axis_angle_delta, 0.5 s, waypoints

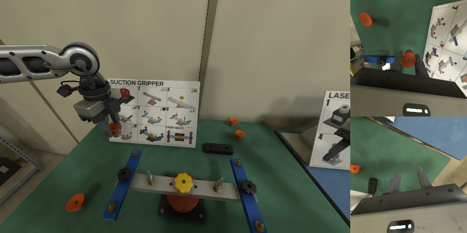R 330 -410 172, 0 -1 -100, -82 -57 1, 44. L 383 235 188, 0 0 -100, 98 -19 0, 31. Base. Head 5 38. Camera 126 8 453, 79 7 -61, 9 -100 0

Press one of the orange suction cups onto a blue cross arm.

right position: 0.0 0.0 0.0
left position: -3.0 -6.6 0.0; rotation: -0.84 0.54 -0.07 0.3; gripper: 2.8
base: 0.0 0.0 0.0
